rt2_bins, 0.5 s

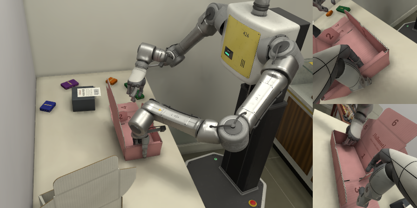R 528 -166 116, 8 10 -99, 75 65 13, 29, tips 15 20 122, 16 82 124, 7 47 80, -11 43 71. L 602 96 22, -2 24 -97, 25 94 22, 0, tips 16 -37 134, 19 -58 133, 7 -49 68, -11 -47 60. Base. Camera 1066 1034 1037, -39 -72 -58, -90 43 7

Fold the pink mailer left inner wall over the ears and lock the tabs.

0 128 128 128 128 128 128 184 128 128 128 128 128 128 128 128 128 128 128 128 127 127 131 134 117 139 245 128 137 129 128 120 130 128 128 128 128 128 128 128 128 128
